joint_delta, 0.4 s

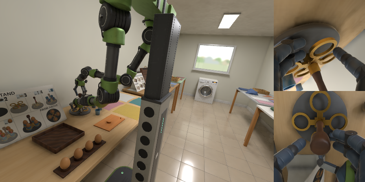R joints -23 17 84 -10 -62 -165, 600 -16 986, 0 0 -100, -99 -17 0, 44, tips 0 -31 145, 12 30 146, -12 30 147. L joints -25 -2 73 -89 -29 -54, 572 51 871, 59 -25 -77, 78 42 47, 45, tips 0 32 146, 12 -31 147, -12 -30 147. Torso joints 789. Base. Camera -336 763 1381, 42 -87 -26, -88 -46 11

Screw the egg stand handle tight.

R500502498500500501486t500507500i500493500m500491500 L499503484475498527512t500500500i500478502m500500500 B500500500
